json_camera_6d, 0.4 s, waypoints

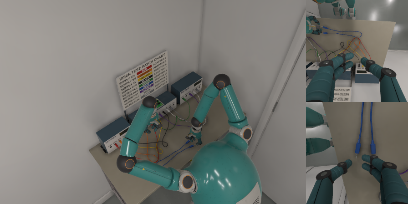R 293 275 1636, 9 66 75, -58 -58 57, 22, tips 0 -20 145, 12 19 147, -12 19 147. L -7 157 1330, 3 64 76, -78 49 -38, 16, tips 0 17 145, 12 -16 146, -12 -17 147. Base. Camera 2305, -8 -67 -74
{"right": {"position": [0.293, 0.275, 1.636], "rotation": [-0.809, 0.485, -0.332, -0.581, -0.576, 0.575], "gripper": 0.022, "thumb": [0.000, -0.020, 0.145], "index": [0.012, 0.019, 0.147], "middle": [-0.012, 0.019, 0.147]}, "left": {"position": [-0.007, 0.157, 1.330], "rotation": [0.620, 0.586, -0.522, -0.784, 0.492, -0.379], "gripper": 0.016, "thumb": [0.000, 0.017, 0.145], "index": [0.012, -0.016, 0.146], "middle": [-0.012, -0.017, 0.147]}, "base": [0.000, 0.000, 0.000]}

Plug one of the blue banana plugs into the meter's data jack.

{"right": {"position": [0.267, 0.274, 1.625], "rotation": [-0.866, 0.423, -0.268, -0.492, -0.623, 0.608], "gripper": 0.022, "thumb": [0.000, -0.020, 0.146], "index": [0.012, 0.019, 0.147], "middle": [-0.012, 0.019, 0.147]}, "left": {"position": [-0.008, 0.157, 1.330], "rotation": [0.620, 0.586, -0.521, -0.783, 0.493, -0.378], "gripper": 0.016, "thumb": [0.000, 0.017, 0.146], "index": [0.012, -0.016, 0.146], "middle": [-0.012, -0.016, 0.146]}, "base": [0.000, 0.000, 0.000]}
